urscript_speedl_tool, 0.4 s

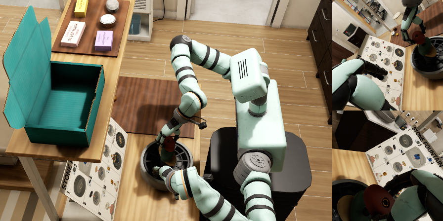R 58 1152 780, 0 100 -2, -90 -1 -44, 40, tips 13 13 104, 20 66 106, 6 64 105. L 47 1033 540, 0 100 0, 59 0 -81, 81, tips 13 10 103, 18 -89 104, 3 -90 105. Base. Camera 1345, 3 78 63, 100 -4 0

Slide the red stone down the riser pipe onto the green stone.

speedl(in_tool([-0.003, 0.001, 0.090, 0.00, 0.00, 0.00]), a=5) # right
rq_move(175) # right
set_thumb([0.000, 0.000, 0.000]) # right
set_index([0.000, 0.000, 0.000]) # right
set_middle([0.000, 0.000, 0.000]) # right
speedl(in_tool([0.000, 0.000, 0.000, 0.00, 0.00, 0.00]), a=5) # left
rq_move(0) # left
set_thumb([0.000, 0.000, 0.000]) # left
set_index([0.000, 0.000, 0.000]) # left
set_middle([0.000, 0.000, 0.000]) # left
set_base([0.000, 0.000, 0.000])
